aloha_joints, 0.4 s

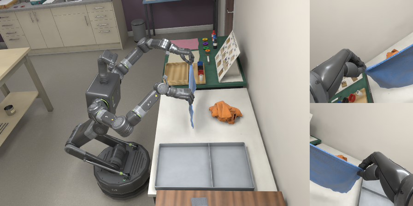R joints 115 41 -76 86 73 -63 48, 666 -156 309, 28 29 -91, 95 6 31, 0, tips 15 40 125, 22 52 126, 7 51 127, -12 47 122, -28 49 109. L joints 135 44 -96 90 71 -67 53, 647 212 352, 38 -3 -93, -93 -2 -38, 0, tips 15 -43 124, 22 -48 125, 2 -54 127, -12 -47 122, -27 -49 109. Torso joints 168. Base. Camera 801 -1432 1305, -21 76 -61, 98 17 -13
[2.354, 0.760, -1.682, 1.569, 1.240, -1.163, 0.924, 0.00, 0.015, -0.043, 0.124, 0.022, -0.048, 0.125, 0.002, -0.054, 0.127, -0.012, -0.047, 0.122, -0.027, -0.049, 0.109, 2.011, 0.721, -1.332, 1.496, 1.268, -1.102, 0.840, 0.00, 0.015, 0.040, 0.125, 0.022, 0.052, 0.126, 0.007, 0.051, 0.127, -0.012, 0.047, 0.122, -0.028, 0.049, 0.109, 0.168, 0.000, 0.000, 0.000]

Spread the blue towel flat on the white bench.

[2.366, 0.668, -1.758, 1.549, 1.174, -1.265, 1.090, 0.00, 0.019, -0.077, 0.105, 0.018, -0.030, 0.115, 0.005, -0.040, 0.120, -0.012, -0.047, 0.122, -0.027, -0.049, 0.109, 2.084, 0.669, -1.378, 1.405, 1.250, -1.127, 0.767, 0.00, 0.019, 0.077, 0.106, 0.019, 0.031, 0.116, 0.005, 0.037, 0.120, -0.012, 0.048, 0.122, -0.028, 0.049, 0.109, 0.168, 0.000, 0.000, 0.000]
